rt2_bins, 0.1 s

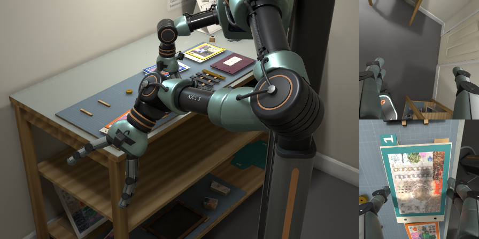R 272 -395 58, 0 0 -100, -78 63 0, 106, tips 0 -63 146, 12 60 147, -12 60 147. L 379 409 282, 55 31 -77, 80 -44 40, 126, tips 0 75 145, 12 -74 147, -12 -74 147. Base. Camera 186 1311 1008, 2 -85 -53, -100 -3 1

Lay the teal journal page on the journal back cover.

0 128 128 124 128 128 128 70 128 128 128 128 128 128 128 128 128 128 128 128 128 128 128 0 128 128 128 128 128 128 128 128 128 128 128 128
